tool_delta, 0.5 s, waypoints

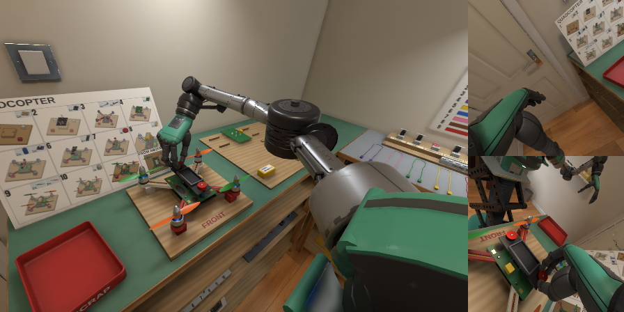R -134 337 484, -1 100 -2, -44 -2 -90, 15, tips 15 31 124, 24 61 126, 6 62 125, -10 43 56, -22 42 51. L -464 218 -37, -1 100 0, 71 1 -71, 96, tips 15 12 123, 21 -106 124, 4 -106 125, -13 -107 122, -28 -104 102. Base. Head -46 26. Camera 1303, 5 52 85, 99 -10 0

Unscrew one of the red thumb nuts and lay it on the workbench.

R500500501501501491485t501518494i498489496m500491497r500500500l500500500 L500500500499500499500 B500500500 E501500
